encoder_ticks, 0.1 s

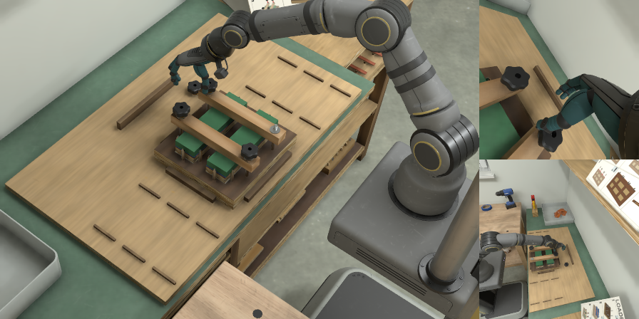R joints 12 42 24 82 -16 23 -4, 630 83 144, 0 0 -100, 95 30 0, 59, tips 18 -1 104, 18 71 105, 3 71 105. Torso joints 543. Base. Camera -110 1003 1326, 34 -53 -78, -80 -60 6
2190,2527,2326,2977,1870,2315,2003,59,18,-1,104,18,71,105,3,71,105,543,0,0,2048

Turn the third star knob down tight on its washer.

2259,2574,2394,2925,1881,2350,1890,49,15,10,104,18,71,105,3,71,106,543,0,0,2048
